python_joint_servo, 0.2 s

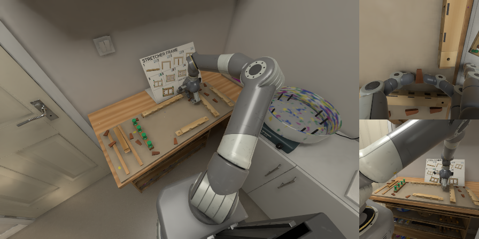R joints 55 53 58 87 -68 76 -22, 659 -189 28, 5 1 -100, 97 22 5, 20, tips 0 -24 158, 30 112 168, 0 20 160, -30 112 167. Torso joints 709. Camera 12 130 692, 59 -22 -78, -35 -94 0
arm.servo_j([0.953, 0.922, 1.012, 1.514, -1.192, 1.320, -0.383])
arm.gripper.move(0.020)
arm.move_thumb(0.000, -0.024, 0.158)
arm.move_index(0.030, 0.112, 0.168)
arm.move_middle(0.000, 0.020, 0.160)
arm.move_ring(-0.030, 0.112, 0.167)
torso.move(0.709)

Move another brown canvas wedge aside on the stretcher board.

arm.servo_j([0.994, 0.858, 1.048, 1.608, -1.171, 1.301, -0.187])
arm.gripper.move(0.024)
arm.move_thumb(0.000, -0.025, 0.158)
arm.move_index(0.030, 0.122, 0.159)
arm.move_middle(0.000, 0.022, 0.160)
arm.move_ring(-0.030, 0.122, 0.159)
